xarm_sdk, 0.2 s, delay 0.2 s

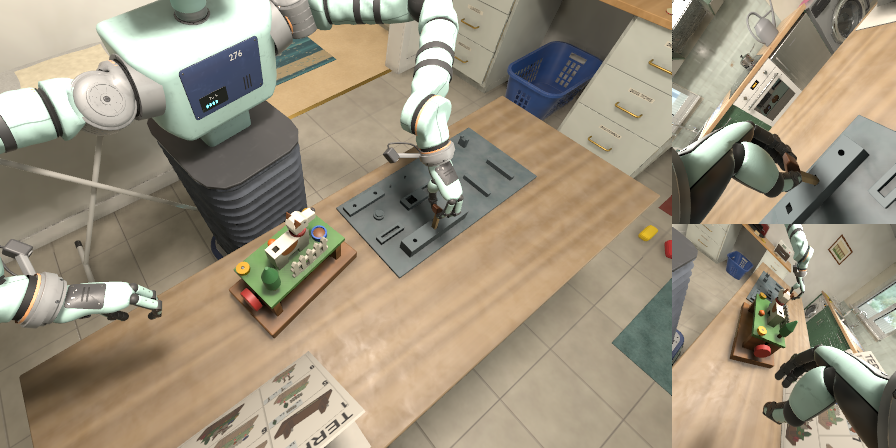R 429 -392 189, 0 0 -100, 53 85 0, 29, tips 12 18 104, 20 60 105, 5 60 105. L 608 151 109, 1 4 -100, -99 14 0, 10, tips 13 -26 104, 20 -48 105, 5 -49 105. Base. Camera 767 -285 699, -40 37 -84, 69 73 -1
right.set_servo_cartesian([428.7, -392.4, 189.1, 179.9, -0.2, 148.1])
right.set_gripper_position(309)
right.move_thumb(12.2, 18.2, 104.3)
right.move_index(20.3, 60.3, 105.5)
right.move_middle(5.0, 60.0, 105.3)
left.set_servo_cartesian([607.7, 151.5, 109.3, -179.8, 2.5, -98.0])
left.set_gripper_position(102)
left.move_thumb(12.9, -26.1, 104.0)
left.move_index(19.9, -48.2, 105.3)
left.move_middle(5.2, -48.6, 105.0)
base.move(0.0, 0.0, 0.0)

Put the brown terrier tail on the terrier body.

right.set_servo_cartesian([428.4, -392.5, 189.2, 179.9, -0.2, 148.1])
right.move_thumb(12.2, 18.0, 104.3)
right.move_index(20.3, 60.3, 105.4)
left.set_servo_cartesian([608.1, 151.2, 126.9, -179.8, 2.5, -98.0])
left.set_gripper_position(0)
left.move_thumb(13.9, -39.1, 100.0)
left.move_index(18.5, -41.2, 103.0)
left.move_middle(4.8, -42.8, 102.2)
base.move(0.1, 0.0, 0.0)
